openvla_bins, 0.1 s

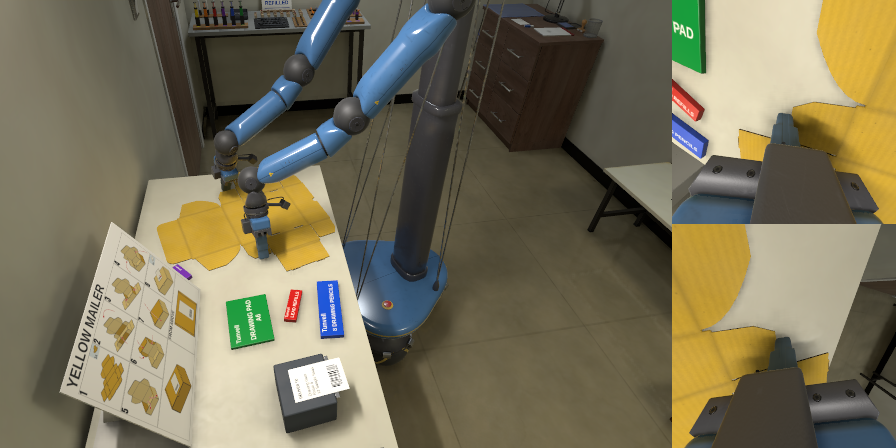R -382 -129 1549, -21 53 82, -49 -78 38, 0. L -211 87 1300, 8 92 38, -37 -32 87, 0. Base. Camera 929, 2 -76 -65

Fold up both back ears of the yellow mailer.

128 127 127 125 123 131 0 128 127 127 124 126 133 0 128 128 128
